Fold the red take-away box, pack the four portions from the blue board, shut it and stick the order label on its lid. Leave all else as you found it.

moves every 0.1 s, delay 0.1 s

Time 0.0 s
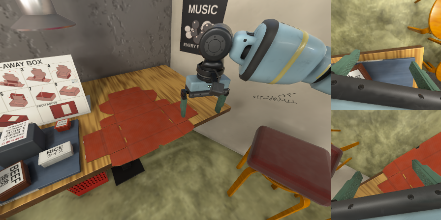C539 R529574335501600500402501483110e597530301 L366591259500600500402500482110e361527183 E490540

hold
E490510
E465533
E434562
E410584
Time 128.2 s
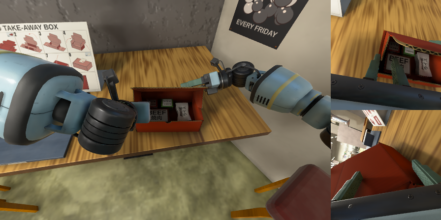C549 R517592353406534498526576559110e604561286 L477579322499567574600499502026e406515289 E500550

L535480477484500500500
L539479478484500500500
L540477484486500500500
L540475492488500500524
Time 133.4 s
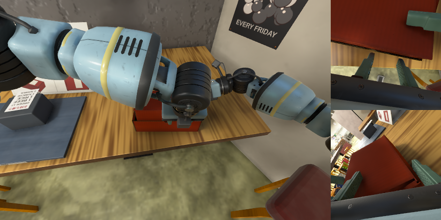C549 R517595348406534499516547587110e607564282 L510591315500595530600500501050e437520297 E500550

R502505498510497499500 L468472489496500500500
R502506498510497499500 L480483493
R502505498509497500500 L493494498
R502505498509497500500
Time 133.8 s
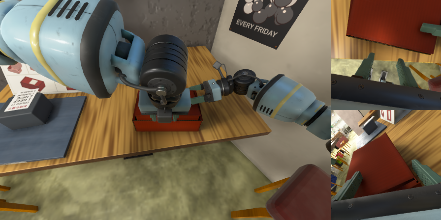C549 R518596347406534500513535593110e608566281 L499582311500596526600500501050e424514294 E500550

R502506498510496499500
R502506498510496499500
R502505498509497500500
hold
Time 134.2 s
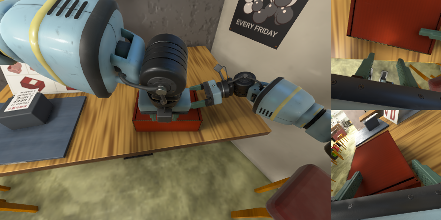C549 R519598346406534499507522597110e608568280 L499581311500597526600500501050e424513294 E500550

R501500500502499499500
R505486502
R509472503501499499460
R508475496502495494460 L500500500
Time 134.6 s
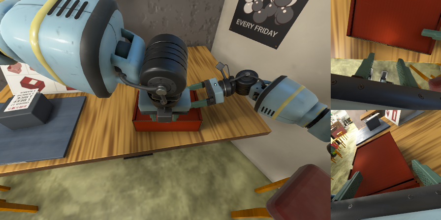C549 R520594346406534499506520598110e609567280 L499581311500597526600500501050e424513293 E500550

R504490487502491489460
R503498483502490486460
R506500484502490485460
R509500486502491484500
